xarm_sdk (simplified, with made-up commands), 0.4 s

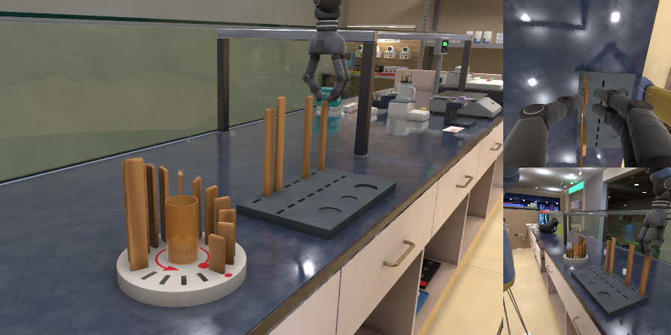R 684 -422 255, -5 1 -100, -99 12 5, 17, tips 0 -20 176, 15 19 177, -15 19 177. Base. Camera 222 863 423, 46 -84 -28, -87 -48 2
arm.set_servo_cartesian([683.9, -421.6, 254.9, 177.3, 0.4, -96.6])
arm.set_gripper_position(94)
arm.move_thumb(0.0, -20.0, 175.6)
arm.move_index(15.2, 19.3, 177.3)
arm.move_middle(-15.2, 19.4, 177.2)
base.move(0.0, 0.0, 0.0)

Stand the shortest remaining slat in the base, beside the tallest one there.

arm.set_servo_cartesian([683.9, -421.2, 237.3, 177.4, 0.4, -96.6])
arm.set_gripper_position(49)
arm.move_thumb(0.0, -17.7, 174.8)
arm.move_index(15.2, 16.6, 177.2)
arm.move_middle(-15.2, 17.0, 177.0)
base.move(0.0, -0.1, 0.0)
